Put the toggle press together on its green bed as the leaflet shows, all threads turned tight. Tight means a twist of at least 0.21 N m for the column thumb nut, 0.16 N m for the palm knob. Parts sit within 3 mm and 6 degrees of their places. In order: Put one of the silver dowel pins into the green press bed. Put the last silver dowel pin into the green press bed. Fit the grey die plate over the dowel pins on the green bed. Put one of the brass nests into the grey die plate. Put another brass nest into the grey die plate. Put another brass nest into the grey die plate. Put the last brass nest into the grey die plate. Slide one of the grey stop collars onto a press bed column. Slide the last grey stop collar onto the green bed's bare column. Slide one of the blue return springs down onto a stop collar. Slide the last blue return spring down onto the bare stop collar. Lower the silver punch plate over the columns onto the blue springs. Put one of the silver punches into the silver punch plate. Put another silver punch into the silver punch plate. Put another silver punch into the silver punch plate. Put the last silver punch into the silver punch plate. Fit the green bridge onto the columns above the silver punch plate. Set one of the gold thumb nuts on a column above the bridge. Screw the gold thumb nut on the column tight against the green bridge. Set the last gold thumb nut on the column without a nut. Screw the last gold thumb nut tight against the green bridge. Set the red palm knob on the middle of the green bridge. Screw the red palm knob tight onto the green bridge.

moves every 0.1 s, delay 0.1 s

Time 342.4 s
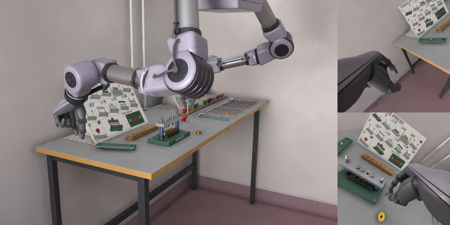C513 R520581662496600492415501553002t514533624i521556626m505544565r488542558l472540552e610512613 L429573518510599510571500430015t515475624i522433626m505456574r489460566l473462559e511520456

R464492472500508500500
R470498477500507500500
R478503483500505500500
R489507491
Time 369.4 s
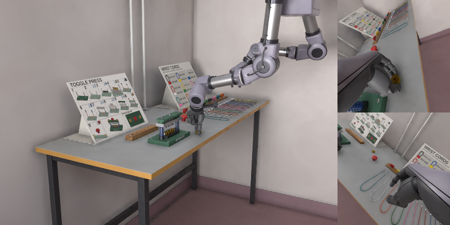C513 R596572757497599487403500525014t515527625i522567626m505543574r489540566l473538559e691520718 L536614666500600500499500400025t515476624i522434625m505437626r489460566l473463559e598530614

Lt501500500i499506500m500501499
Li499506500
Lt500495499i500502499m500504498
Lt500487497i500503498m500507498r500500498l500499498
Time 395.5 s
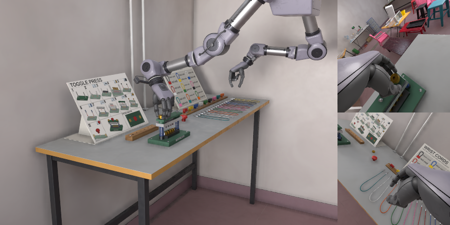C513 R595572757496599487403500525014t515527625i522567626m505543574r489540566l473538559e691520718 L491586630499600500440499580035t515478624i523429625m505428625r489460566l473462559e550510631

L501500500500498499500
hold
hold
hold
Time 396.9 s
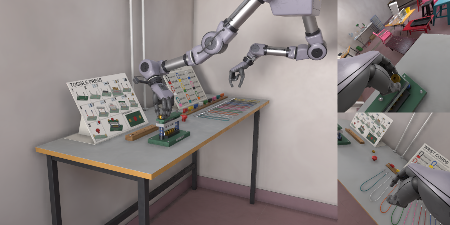C513 R596572757497599487403500525014t515527625i522567626m505543574r489540566l473538559e691520718 L491586630500600500436500577023t515473624i522434625m505436626r489460566l473462559e548509631

L500500500500520500500t500490498i500504499
L500500500500535500500r500500497
L500501500500549501500t500490498i500504499m500505498r500500497l500500498
L500501500500555501500t501488497i500505499m500507497l500500498
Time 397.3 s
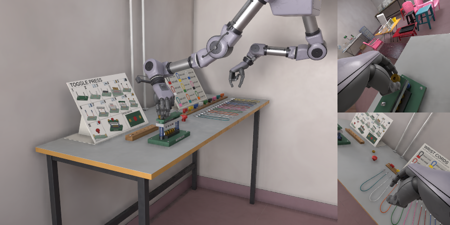C513 R595572757497599487403500525014t515527625i522567626m505543574r489540566l473538559e691520718 L491586630501600501462500592021t515471624i522435625m505436625r489460563l473462556e556514631

L500500500500556501500t501486496i500506499r500500497l500500498
L499500500500557501500t501484495i499507498m500508497r500499497l500499498
L499500500500557501500l500499498
L499500500500556501500t501483495i499508498m500509497r500499498l500499498
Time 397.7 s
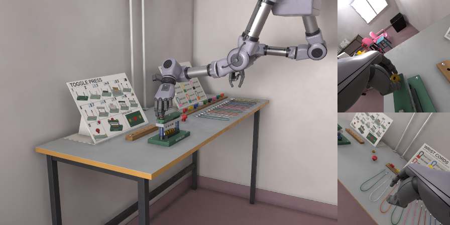C513 R596572757497599487403500525014t515527625i522567626m505543574r489540566l473538559e691520718 L491586630501600501542499591020t516471624i522435625m505437625r489460559l473462554e577525623

L499500500500557501500r500499498l500499498
L499500500501558501500
L499500500501557501500
L499500500502557501500
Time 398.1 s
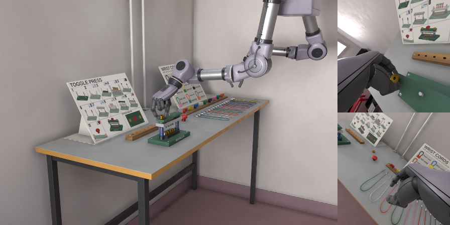C513 R596572757497599487403500525014t515527625i522567626m505543574r489540566l473538559e691520718 L491586630501600499595499531019t515471624i522436625m505438625r488458556l472460551e590530609

L499500501502556500500
L500500501501556500500
L500500501501556500500t501484495m500507497r500499499l500499500
L500500501502557499500
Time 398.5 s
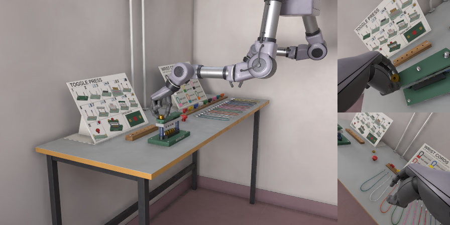C513 R596572756497599487403500525014t515527625i522567626m505543574r489540566l473538559e691520718 L492586630500600498587499451019t515471624i522436625m505438625r488458556l472460551e588529591

L500500501502556499500
L500500500502556499500
L500500501501556498500
L500500501501556498500
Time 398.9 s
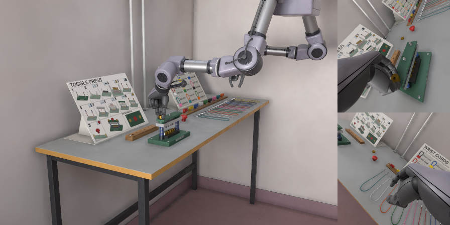C513 R595572756497599487403500525014t515527625i522567626m505543574r489540566l473538559e691520718 L492586630499600499522499402019t515471624i522436625m505438625r488457555l472460551e570523583

L500500500501557498500
L500500500501556499500
L500500500500556499500
L501500501499557499500
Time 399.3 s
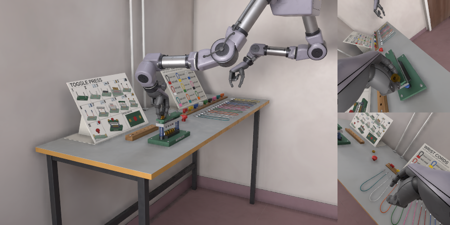C513 R596572757497599487403500525014t515527625i522567626m505543574r489540566l473538559e691520717 L491586630499600500443499417019t516471624i522435625m505438625r488457555l472460551e551516598

L501500501499554499500
L501499501499535498500
hold
hold
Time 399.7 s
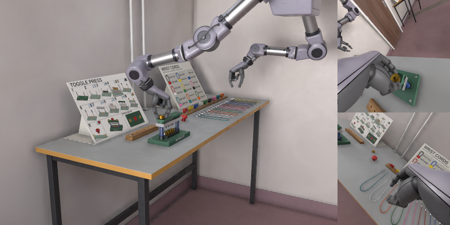C513 R595572757497599487403500525014t515527625i522567626m505543574r489540566l473538559e691520717 L491586630500600501404500473019t516470624i522435625m505437625r488457555l472460551e537503618

hold
L501500500500498500500t500487497i500507498m500506498
L501500500500495500500t500496499i500502499m500502499
L501500500500487500500t500500499i500499500m500499500
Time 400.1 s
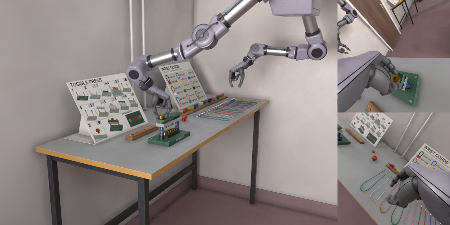C513 R595572757497599487403500525014t515527625i522567626m505543574r489540566l473538559e691520718 L492586630500600500403500474020t516471624i522435625m505438625r488457555l472460551e537503619

L500500501500478500500t501500500
L500501500500464500500t501500500i500498500m500499500
L500501500500450500500t501500500m500498500
L502500499501443500500t500502500i500496500m500496500
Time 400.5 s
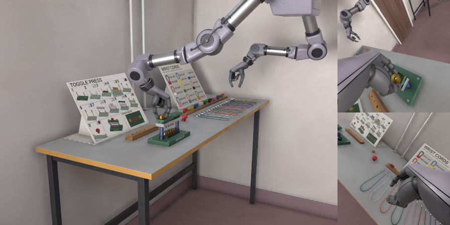C513 R595572757497599487403500525014t515527625i522567626m505543574r489540566l473538559e691520718 L491586631500600500417499445023t515473624i522434625m505437625r488457555l472460551e542509610

L501500500501442500500t500505500i501495500m500492500r500501503l500501502
L500500501501443500500r500501505l501502505
L500500501502443500500m500496500r500501506l501502506
L501500500502443501500t499501500r500501505l500502505
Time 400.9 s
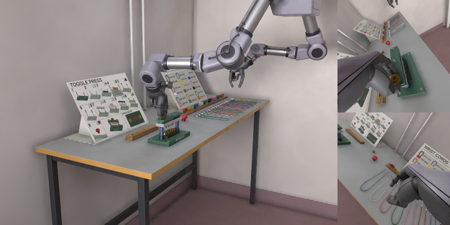C513 R595572757497599487403500525014t515527625i522567626m505543574r489540566l473538559e691520718 L491586630500600498484498401033t516477624i523429625m505429625r488458558l472461553e560520589

L500500500501442501500r500501505l500501503
L499499501501443501500r500501504l500500502
L499499501500442501500r500501503
L499500500500442501500l500500501
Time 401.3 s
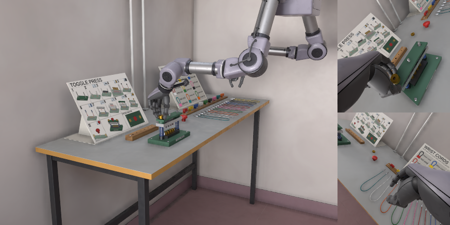C513 R596572756497599487403500525014t515527625i522567626m505543574r489540566l473538559e691520718 L492586630501600499554499416035t515478624i523428625m505428625r489459564l473462558e580526584

L499500501499443502500
L499500501499443501500
L499500501499443501500
L499500501499442501500
